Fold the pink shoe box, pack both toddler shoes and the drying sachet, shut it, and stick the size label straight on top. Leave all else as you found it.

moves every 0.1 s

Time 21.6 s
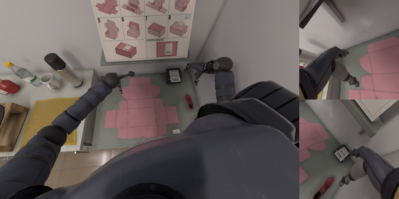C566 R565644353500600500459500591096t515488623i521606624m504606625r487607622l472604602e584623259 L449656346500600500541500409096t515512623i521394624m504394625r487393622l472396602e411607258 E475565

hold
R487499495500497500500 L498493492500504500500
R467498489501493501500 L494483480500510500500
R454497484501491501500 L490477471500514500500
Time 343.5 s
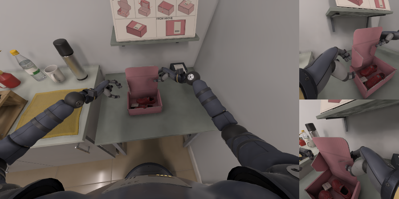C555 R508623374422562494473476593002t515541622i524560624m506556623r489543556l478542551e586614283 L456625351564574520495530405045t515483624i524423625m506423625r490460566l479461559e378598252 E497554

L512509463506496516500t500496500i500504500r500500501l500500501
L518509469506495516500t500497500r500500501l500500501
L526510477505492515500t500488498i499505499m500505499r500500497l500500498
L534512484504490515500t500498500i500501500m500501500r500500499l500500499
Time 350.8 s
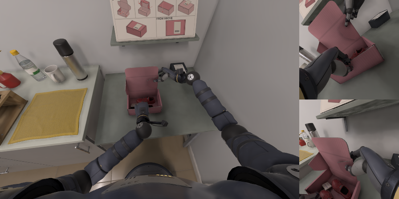C555 R508623373422562494474476593001t515540623i525558624m507555623r489543556l478542551e586614283 L493653338495589546509546412000t514461624i523448626m504448624r490460561l479460555e434633244 E497554

Lt503478491i498512495m501508495r500500497l500499498
Rt500519492i497487495m498492496 Ll500500498
R501500499t499515494i497489496m498493497 Lt503476489i497514494m501510495r500499497l500500498
R501501498500499500500t499510496i498492497m499495498 Lt503473487i496515493m500511494l500499498
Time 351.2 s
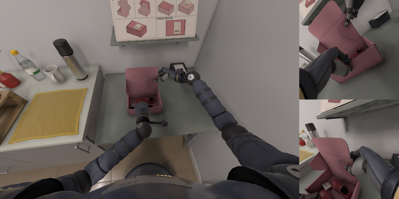C555 R509623373422562494474476593001t515540623i524559625m506555623r489543556l478542551e586614283 L493653338495589546509546412000t515461624i523448626m506448624r490460558l479459553e434633244 E497554

R501501497500498500500t500503499i500497499m500498499 Lt504471486i496516493
R502501497500498500500t500499500i501500500m501501500 Lt503475489i499515494m499510494r499499499l500499499
R502501498500498500500t500498500i501502500m501502500 Lt503479491i503514494m501509495
R501500498t499500500i500500499m501500500 Lt503481492i501512495m501508496r500499499l500500499
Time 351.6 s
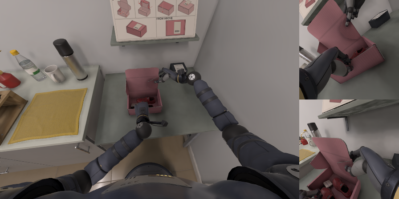C555 R509623372422562492471476593007t516537623i525561625m507557623r489543556l478542551e586613283 L493653338495589546509546412000t516462624i525449626m506448624r490458556l478458551e434633244 E497554

R501500498500498500500t499500500i500501500m501501500 Lt501479491m500508495r500498499
R501500498t500497500i500503500m500503500 Lt501475489i495512495m499509495
R501500498500499500500t500490500i500508500m500509500r500498503l501498502 Lt502472487i496514494m499511494
R501500497500498500500t499492500i499505500m500507501r501497504l500499503 Lt502471486i496515493
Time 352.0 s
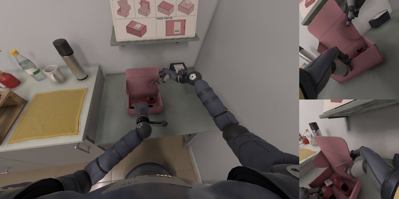C555 R510623371423562490469476592020t515530624i525567625m508563624r490541558l478541552e587613282 L493653338495589546509546412000t516461624i525449626m506448624r490457555l478458551e434633244 E497554

R501500497t499488500i499509500m499511501r500499506l501498506 Lt501474488i496513494m499510494
R501499498500498500500t500490500i498508500m499506501r500500503l500500504 Lt502471486i494513494m500511493
R501500498t500489500i499507500m499505501r500500502l500500503
R501500498500499500500t501492500i500504500m500504500r500500502l500500502 Li495514494
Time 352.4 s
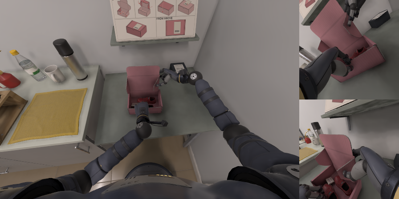C555 R510624370423562488466476591041t515517624i523577625m507572625r490540562l478540557e587613282 L493653338495589546509546412000t515461624i524449626m509447624r490457555l478458551e434633244 E497554

R501500497500498500500t500498500m500504500 Lt501475489i496513495m496510495
R502499497t500499500i500503500m500505500r500500502 Lt501481492i498511496m496508496
R502500498500499500500r500500502l501500501
R501500498500498500500t500498500i500504500m500505500r500500502
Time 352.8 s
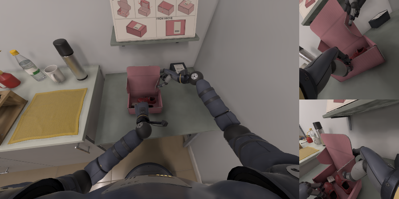C555 R511624369423562486464476590048t515515624i524580625m507577625r490540565l478540559e588613282 L493653338495589546509546412000t515461624i525449626m505447625r490457555l478458551e434633244 E497554

R501500498i500502500l501499501 Lt502477491i496512495m500510495
R501500498500498500500t500496500i500502500m500505500 Lt502474489i496513494m500511494
R501500497 Lt503472486i495514493m500512493
R501499498500499500500t500496500i500503500m500504500
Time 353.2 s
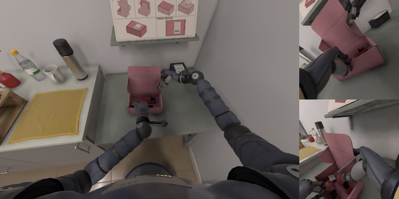C555 R512623368423562484462476589056t515511624i524583625m507582625r490540566l479539560e588613282 L493653338495589546509546412000t514460623i520449625m508447625r490457555l478458551e434633244 E497554

R502500498500498500500t501496500i500503500m500504500 Lt502475489i497513495m498511494
R502500498i500503500 Lt503481492i502512495m497509495
R501500497500499500500t500496500i500504500m500504500 Lt504481493
R501500497499498500500 Lt504479491i498511495
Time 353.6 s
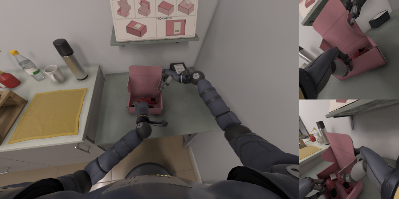C555 R512624367424562482460477589065t515507624i524587625m507587625r490540566l479539560e588613282 L493653338495589546509546412000t513461624i524450625m507447625r490457555l478458551e434633244 E497554

R501500498t500494500i500504500m500504500 Lt504476490m499511494
R501500498500498500500t500497500 Lt505473487i496511495m498513492
R502500497t500495500i500505500m500505500 Lt504480492i498509496m498510494
R502500498500499500500t500498500i500503500m500503500 Lt504481492
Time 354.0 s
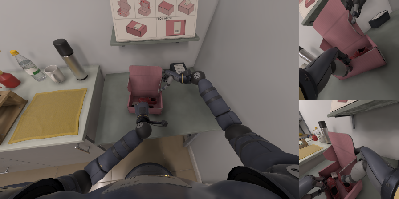C555 R513624366424562480458477588075t515502624i524592625m507592625r490540566l479539560e589612282 L493653338495589546509546412000t513461623i523449625m505446625r490457555l478458551e434633244 E497554

R501500498500498500500t500495500i500505500m499505500 Lm501510495
R501500498t500497500i500502500m499503500 Li498509497
R501500498500499500500t500495500i500505500m500505500
R501500497500498500500t500497500i500502500m500503500
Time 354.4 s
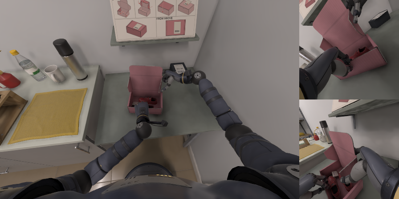C555 R513624365425562478456477587085t515497624i524597625m506597625r490540566l479539560e589612282 L493653338495589546509546412000t513461623i524449626m506446625r490457555l478458551e434633244 E497554

R501499497t500495500i500505500m500505500 Lt505479492i497510496m499511494
R502499498500499500500t500497500i500502500m500503500 Lt505481492i497509496
R502500498500498500500t500495500i500505500m500505500 Lt505478490i496511495m500512493
R501500498t500498500i500503500m500503500 Lt505480492i497509496m500510494
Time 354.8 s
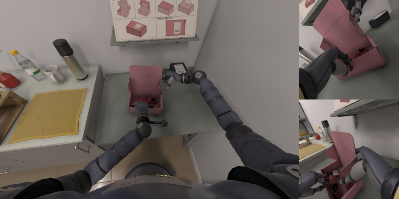C555 R514624364425562476453477585096t515491624i524603625m506602625r490540566l479539560e589612282 L493653338495589546509546412000t513461623i524449625m507446625r490457555l478458551e434633244 E497554

R501500498500498500500t501496499i500504499m500505500
R501500498
Ri500502499
R500500499t500499500
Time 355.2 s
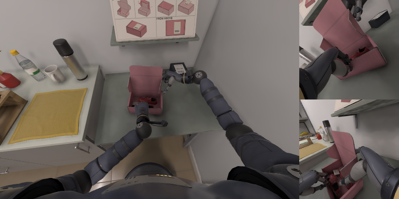C555 R515624364426562475452477585096t515488623i524603625m506606625r490540566l479539560e589612282 L493653338495589546509546412000t513461623i524449625m505446625r490457555l478458551e434633244 E497554

R500500499i500503499
Ri500504498
hold
Ri500502499
R503500499499498498500
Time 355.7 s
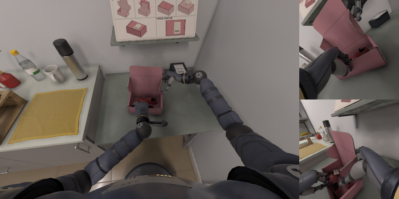C555 R515624364426562475452477585096t515488623i523603625m506606625r490540566l479539560e589612282 L493653338495589546509546412000t513461624i524449625m505446625r490457555l478458551e434633244 E497554

R509499497499496496500e509491504
R510500493500496496500
R506502487501497498500i500504498
R501503483502498501500i501505498 Lt506481493m500511494
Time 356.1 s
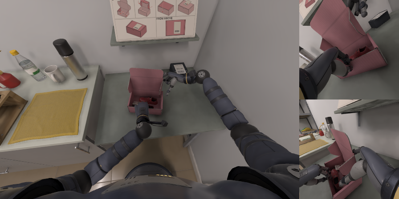C555 R518624359430566471447479582096t515488623i523604625m506606625r490540566l479539560e593610282 L493653338495589546509546412000t513461623i524450625m505446625r490457555l478458551e434633244 E497554

R500503483502498502500
R499506483502498502500
R499508483502498501500i500503499
R500509484502498501500 Lt507480492i498508497
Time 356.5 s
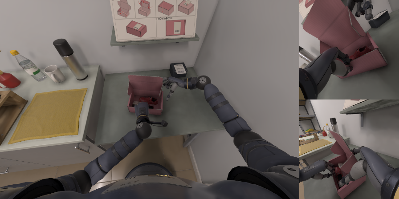C555 R518627352429565472445475580096t515488623i524609623m506606625r490540566l479539560e595613276 L493653338495589546508546412000t513461624i524450625m505446625r490457555l478458551e434633244 E497554

R500510484502498502500
R499508487502498501500i500498501
R499504493i500496501
Rm500498501
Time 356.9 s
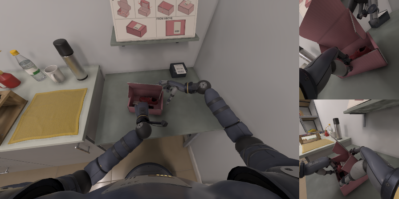C555 R518629348429564473445472578096t515488623i524609623m506608625r490540566l479539560e596615271 L493653338495589546509546412000t513461624i524450625m505446625r490457555l478458551e434633244 E497554

Ri499496501
Ri499496502m500498501 Lt508478491m500512493
Ri499495502m500497501 Lt508480492
R500504498 Lt508478491i497508496
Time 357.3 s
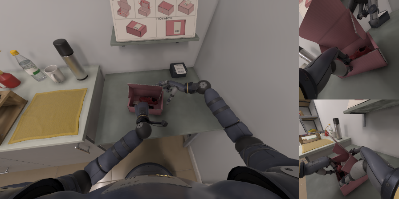C555 R518629348429564472444472578096t515488623i524607624m506607626r490540566l479539560e596615271 L493653338495589546508546412000t513461624i524450625m504446625r490457555l478458551e434633244 E497554

R501510497500501501500 Lt508475489i496510496m501513492
R502513497501502501500i499496501 Lt508473487i496511495m501514491
R502514497501501499500m500498500 Lt509472486i496513494m500516490
R501515498 Lm497517490
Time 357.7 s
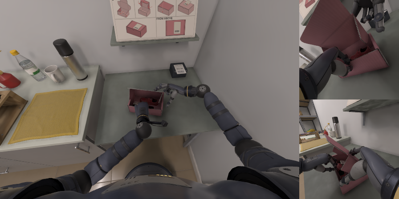C555 R518634347428564474446471579096t515488623i524605624m507606626r490540566l479539560e596617268 L493653338495589546508546412000t514460623i522449625m507445625r490457555l478458551e434633244 E497554

R501515500500499498500
R501512501500499497500
Ri500499501
hold
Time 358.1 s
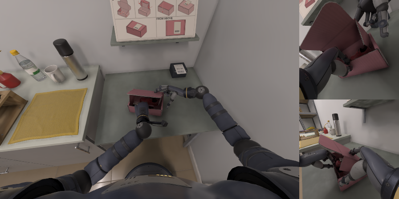C555 R519639348430566474445472578096t515488623i523605625m507607625r490540566l479539560e595617269 L493653338495589546508546412000t513460623i520449625m507446625r490457555l478458551e434633244 E497554

Ri500499500m499498500
Ri500499500
L500499500501501500500t505486495i500508497m498509495
Rm498498501 L500499500501504500500t499500500i500501500m500501500
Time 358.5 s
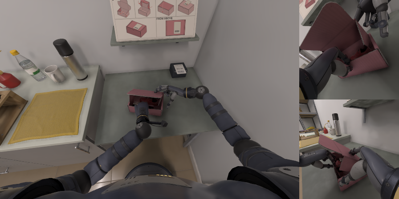C555 R519639348430566474444472578096t515488623i524605624m507607625r490540566l479539560e595617269 L493653338496589546507546412000t513461623i521449625m506446625r490457555l478458551e433633244 E497554

Ri500498500 L499499499500506500500t500501500i499499500m500499500
Ri500497501m498497501 L499499499500506500500t501502500i499497500m501497500
Ri500496501 L499500499500506500500t501502499i499497499m500496499
Ri499495502 L499500499500507500500t501507500i500490500m500492500r500501502l500501501
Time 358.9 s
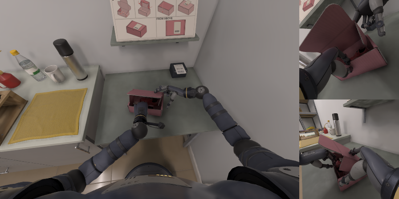C555 R519639348430566474444472578096t515488623i524603625m506607625r490540566l479539560e595617269 L492653338500589547498547411006t513464623i519446625m507442625r490457556l478458551e428632245 E497554

Ri499494502 L499500499500507499500t501513500i501491499m500488500r500504504l501503503e484496504
L499501499500506500500t501509501i502488500r500501505l501502505
Ri499494501m500498500 L499500500500506500500i502492500m499495500r500501503
L499500499500507500500t501501501i503495501r500499504l500500502
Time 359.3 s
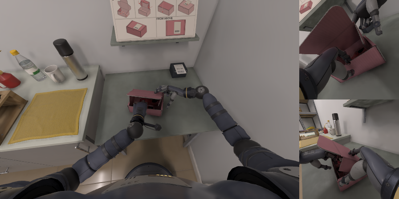C555 R519639348430566474444472578096t515488623i523600626m505605625r490540566l479539560e595617269 L492652338505588546490547412028t514475624i522433625m507431625r490459561l479461555e423630246 E497554

Ri500496501 L499493494500505500500t501504500i502494500m499496500r500500504l500499503
Ri499496501m501501500 L499481486499502500500m500496500
Ri499496501 L498475476497500500500t500507500i501493500m500494500r500500502l500500502
Rm501502500 L497478465495498501500t500506500i500494500m500494500r500500502l500500501e497501487
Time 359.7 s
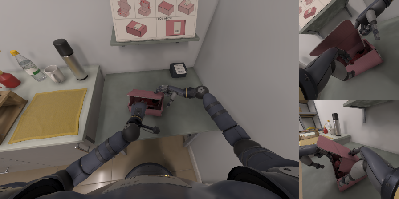C555 R519639348430566474444472578096t515488623i523600626m506605625r490540566l479539560e595617269 L491645330506590544487544411040t515481624i524426625m506426625r490459565l478460558e419630244 E497554

Rm500501500 L498482458492496501500r500501501e502503484
L499484456490495501500i500498500r500501501l501500501e508505483
R499503498500500498500 L500481464488496501500t500506500i500494500m500494500
R498506494499501494500 L501476478485498502500
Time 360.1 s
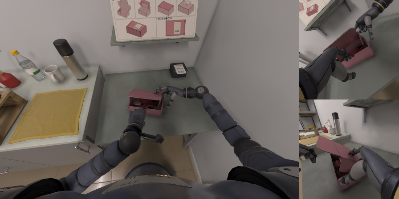C555 R518639347431568474444473579096t515488623i523599626m506606625r490540566l479539560e595617269 L491637313503596529492529405051t515486624i523420625m506420625r490460566l479460559e422631239 E497554

R498509491499501491500 L504480496486499502500t500507500i500494500m500494500
R498511492499499488500 L507491516491500501500i500496500m500496500l500501500
R498512493498497487500 L508500528495500501500
R498513494498497487500 L509504531497500501500
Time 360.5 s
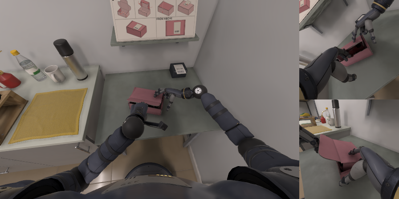C554 R519643345444578473440484578096t515488623i523599626m506614623r490540566l479539560e598615270 L493633319501598518492518402059t514491624i523415625m505420625r490460566l479461559e432632248 E497554

R498513494498497489500i500495501m500492502 L510505533496500500500m502493500
Rm500490503 L510505534496500500500m502492500e511493529
R499505499i501507499m500488503 L508503527497501500500m502493500e503492527
Ri501510498m499487503 L504501513e500495514
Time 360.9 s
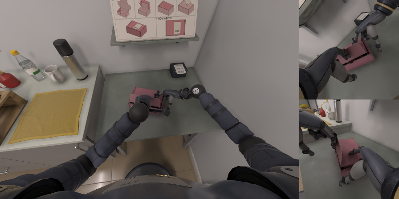C555 R518645344449582472438488578096t515488623i523600626m508612624r490540566l479539560e598614271 L497635330501599513492513401062t515492624i523415625m506415625r490460566l479461559e436630258 E497554

Rm498487502 L501499503500500500500m501495500e500499504
R499502497498499499500m498486502 L500499500m501495500
R500503498m498486502
Rm497487502
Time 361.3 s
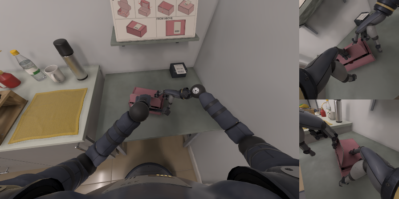C555 R518645344449582472438488577096t515488623i523604625m508608624r490540566l479539560e599614271 L497635330501599513492513401062t514492624i523415625m507414625r490460566l479461559e436629260 E497554

L499495498500502500500
L497484491500504500500
Rm497489502 L495476491500504500500
L496472497500503500500
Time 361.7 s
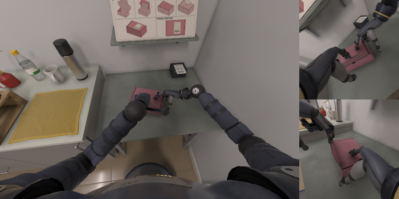C555 R518646343450582471437489577096t515488623i523604625m506600626r490540566l479539560e598614271 L495627327501599513487513402064t514492624i523415625m507411625r490460566l479461559e435629261 E497554

Rm499497501 L498476509m499501500
Rm499498501 L500486522m499503500e498487527
Rm499500501 L501495531m499504500e487481533
Rm499501500 L501499535e484478534
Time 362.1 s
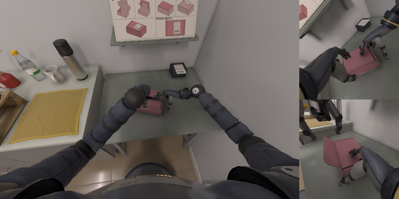C555 R518646343450582471437489577096t515488623i523604625m506600627r490540566l479539560e598614271 L495622335501599513487513402063t514492624i523415625m506413625r490460566l479461559e434623272 E497554

Rm499502500 L501500527e488483525
Rm499504500 L500500513
Rm498505499
Rm498506499
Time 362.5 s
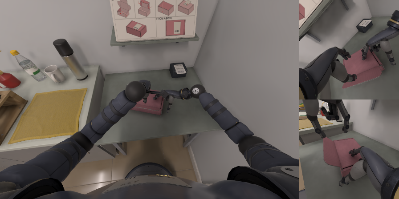C555 R518646343450582471437489577096t515488623i523604625m506603626r490540566l479539560e598614271 L496622342501599513487513402062t514492624i523415625m506415625r490460566l479461559e431619278 E497554

Rm498505499
Rm499504499
hold
Rm499502500
hold
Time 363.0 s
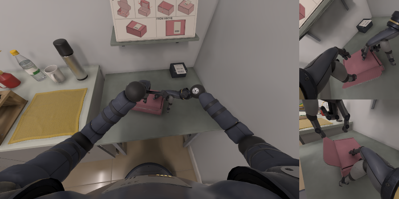C555 R518646343450582471437489577096t515488623i523604625m506607625r490540566l479539560e598614271 L496622342501599513487513402062t514492624i523415625m506415625r490460566l479461559e431619278 E497554

Rm500501500
hold
hold
L509506497507500499500t501505500i500495500m500495500
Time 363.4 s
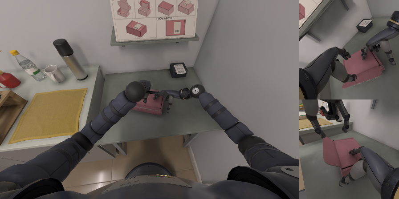C555 R518646343450581471437489577096t515488623i523604625m506608625r490540566l479539560e598614271 L496622342502599515487515402062t515492624i523414625m506414625r490460566l479461559e431619278 E497554

L519511494514500498500
Rm500499501 L523512492516500498500i500496500
L522512492515501498500t500503500i500497500m500497500
L516515493511501498500t500504500i500497500m500497500
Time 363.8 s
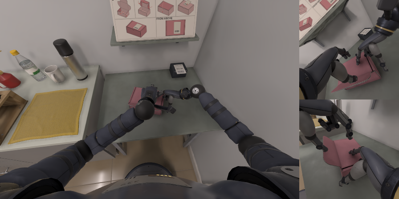C555 R518646343450581471437489577096t515488623i523604625m506608625r490540566l479539560e598614271 L506627340505593536487537408074t515497624i524409625m506409625r490460566l479461559e432624271 E497554

L509518495506500499500
Rm499498500 L504519496
R500499500 L503519496e497502494
R502493505501504500500 L501519496498500500500
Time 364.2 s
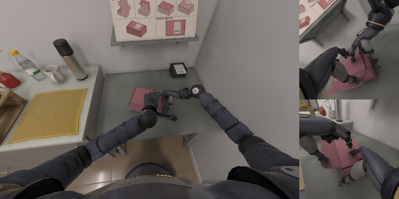C555 R519645343450582471438489578096t515488623i523604625m506606625r490540566l479539560e598614271 L508636338505592539487539409077t515499624i524407625m506407625r490460566l479461559e432626266 E497554

R505488510502509499500m500499500 L500517496497500500500t500501500
R507492511505512498500m501500500 L500510497
R508499511508513497500
R508502511510513497500
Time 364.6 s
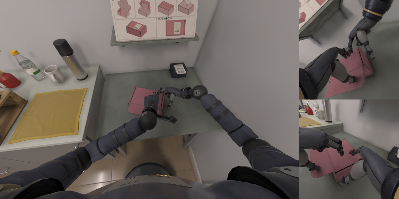C555 R522643349449585488453484586096t515488623i523604625m506606625r490540566l479539560e601614268 L508639337505593537487537408076t514499625i524407625m506407625r490460566l479461559e431627264 E497554

R507503511510513497500
R507507510508510498500 Lt501502500
R506511508505506499500
R504512506502503499500
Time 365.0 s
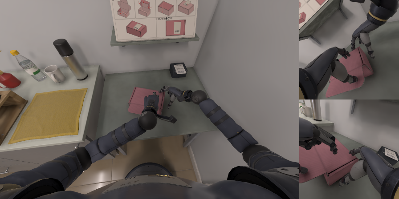C555 R525647354451587503463476590096t515488623i523604625m507606625r490540566l479539560e600616264 L508639337505593537487537408077t515499625i524407625m506407625r490460566l479461559e431627264 E497554

R502510503 Lt501503499
R501508501
R500508500
R500510499
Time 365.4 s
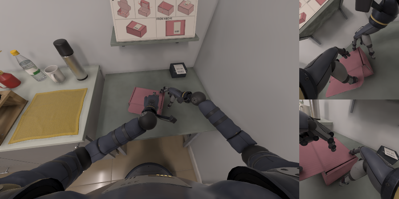C555 R525649355451587505464475590096t515488623i523604625m508607625r490540566l479539560e600617263 L508639337505593537487537408078t515500624i524407625m506407625r490460566l479461559e431627265 E497554

R499511499m498499501 L500501501
R499510500m497499501
Rm496498501 Lt500501500
R499509500
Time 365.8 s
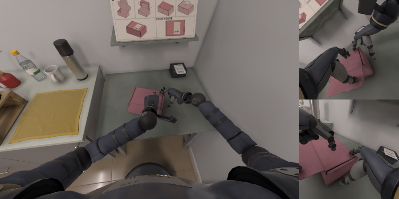C554 R525650355450586507464473589096t515488623i523604625m509608624r490540566l479539560e600617263 L508639337505593537487537408078t515500624i524407625m506407625r490460566l479461559e431627265 E497554

Rm495497502
Lt500504500i500497500m500497500
Rm494496502 L500504501502500500500
Rm494496502 L500508499505500500500t500505500i500497500m500497500
L500510498506501499500t500507500i500497500m500497500
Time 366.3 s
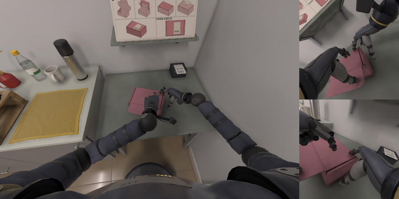C554 R525650355450586507464472589096t515488623i523604625m508608624r490540566l479539560e599617263 L508640337505592539487539409082t515502624i524404625m506405625r490460566l479461559e430627264 E497554

Rm494495502 L500509498506501499500t500507500i500497500m500497500
L500509500507500499500t500508498i500496500m500495500
L501509502507500499500t500507497i500495500m500495500
R500510500 L501509503506500499500t500507497m500495500
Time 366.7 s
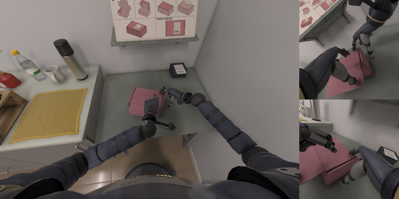C554 R525650355450586507464472589096t515488623i523604625m507608625r490540566l479539560e600617263 L508643337507587549488550414096t515510623i524398625m506399625r490460566l479461559e429628260 E497554

Rm494494503 L501508505506500499500i500498500
L500508506506500499500t501504499i500498499m500496500
L501507507507500499500t501501500
L502507509508500499500t501498501i500497499
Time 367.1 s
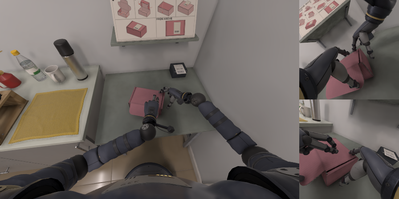C554 R525649355450586507464472589096t515488623i523604625m506607626r490540566l479539560e600617263 L509646339508581557488558419096t515516621i524398626m506394625r490460566l479461559e428629258 E497554

Rm495494501 L502507511508500499500t501496501
Rm495493501 L502503512506500499500t501494502
L502499511504500499500t500493502
Rm496490502 L502496510503500499500t500492502
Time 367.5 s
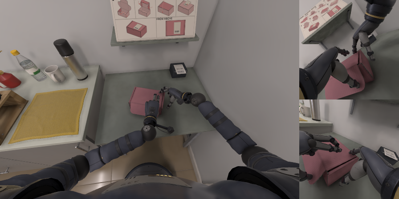C554 R525649355450586507464472589096t515488623i523604625m505610625r490540566l479539560e600617263 L510647342509576564489565425096t516515621i524394624m506394625r490460566l479461559e429629258 E497554

Rm496489502 L502495510t500491502
Rm497488502 L501497508502500500500
Rm498486502 Lt500496501
Rm498485503
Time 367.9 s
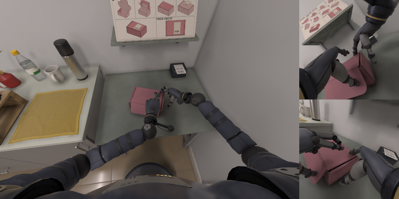C554 R525650356450586507464472589096t515488623i523604625m505611624r490540566l479539560e600617263 L510645344509575565489566426096t515512623i524394624m506394625r490460566l479461559e430629259 E497554

hold
Rm499484503
Rm499483503
Rm499482502
hold
Rm499481502
Rm499480502
hold
Rm498479502
hold
Rm498478502
Lt500496500
Rm499477502
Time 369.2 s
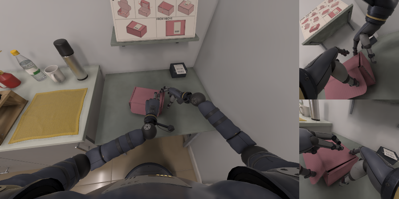C555 R525649356450586507465472589096t515488623i523604625m506609624r490540566l479539560e599617263 L510645344509575565489566426096t515511623i524394624m506394625r490460566l479461559e430629259 E497554

hold
Lt499496501
Rm498476503
Rm498476502 L499500503
Rm498476502
